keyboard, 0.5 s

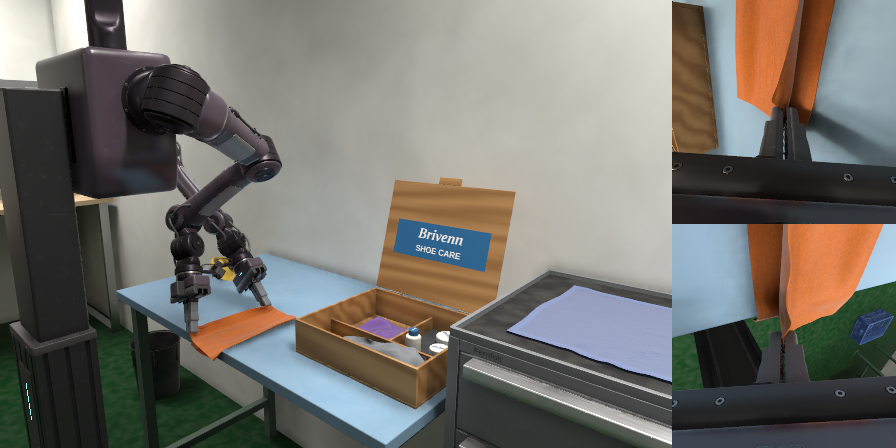R -353 492 1085, 15 85 -51, 73 -44 -52, 2. L -198 494 1252, 52 69 -49, -50 72 48, 2. Base. Camera 523, 0 21 98, 100 0 0

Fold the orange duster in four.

R> a1 f3 w2 l1 x1 L> a2 f3 w2 k1 x2
